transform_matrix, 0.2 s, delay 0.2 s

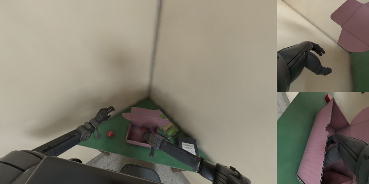R 346 -15 23, 16 -25 -95, 41 90 -17, 36, tips 12 14 104, 20 62 106, 5 63 105, -8 35 50, -18 34 45. L 430 272 181, 74 -23 -64, -53 39 -75, 50, tips 13 -8 104, 20 -70 105, 6 -71 105, -8 -34 55, -18 -33 50. Base. Camera 130 16 770, 67 13 -73, 19 -98 0
right matrix: -0.898 0.411 0.157 0.346 0.366 0.896 -0.252 -0.015 -0.244 -0.169 -0.955 0.023; gripper: 0.036; thumb: 0.012 0.014 0.104; index: 0.020 0.062 0.106; middle: 0.005 0.063 0.105; ring: -0.008 0.035 0.050; little: -0.018 0.034 0.045
left matrix: -0.418 -0.530 0.738 0.430 -0.893 0.389 -0.226 0.272 -0.167 -0.753 -0.636 0.181; gripper: 0.050; thumb: 0.013 -0.008 0.104; index: 0.020 -0.070 0.105; middle: 0.006 -0.071 0.105; ring: -0.008 -0.034 0.055; little: -0.018 -0.033 0.050
base: 0.000 0.000 0.000

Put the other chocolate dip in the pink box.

right matrix: -0.898 0.411 0.157 0.346 0.366 0.896 -0.253 -0.015 -0.244 -0.170 -0.955 0.026; gripper: 0.039; thumb: 0.012 0.013 0.104; index: 0.020 0.064 0.106; middle: 0.005 0.064 0.105; ring: -0.008 0.035 0.049; little: -0.018 0.034 0.046
left matrix: -0.418 -0.530 0.738 0.430 -0.893 0.389 -0.226 0.272 -0.168 -0.753 -0.636 0.181; ring: -0.009 -0.034 0.055; little: -0.017 -0.033 0.049
